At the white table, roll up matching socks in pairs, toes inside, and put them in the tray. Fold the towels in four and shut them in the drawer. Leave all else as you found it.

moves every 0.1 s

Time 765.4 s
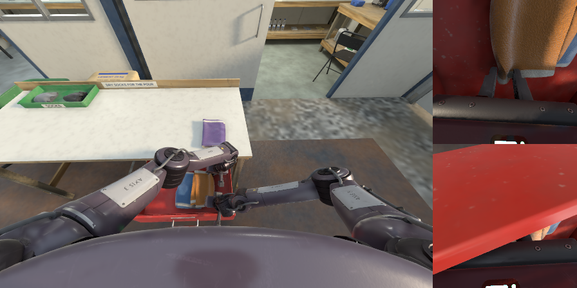C555 R490702300468589533406466500026e582601282 L490702338466592517406465499025e466591293 E500554

hold
R499499499
R499497499 L499496498
R500494499 L500493498500500499500
R501491499 L501491498
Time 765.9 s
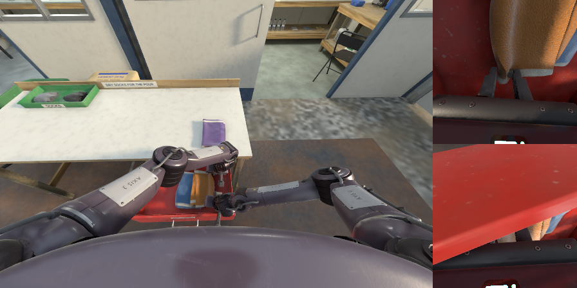C555 R490701300468589533406466499026e582601282 L490700338466592517406466499025e464591294 E500554

R501488499 L501489498500500499500
R502487500501500500500 L501487498500500498500
R502487499 L502486499500500498500
R503486499e507493503 L503484499500500498500
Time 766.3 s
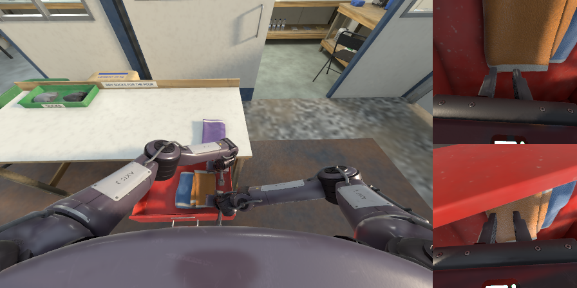C555 R491695300468588534406466499026e585599282 L491695338468593517405468499025e460588297 E500554

R505484499e508491503 L504482499500500497500
R504481499e509492501 L504481499500500496500
R503479499e509493500 L503479499500500496500
R500474499e508493501 L499474498500500497500
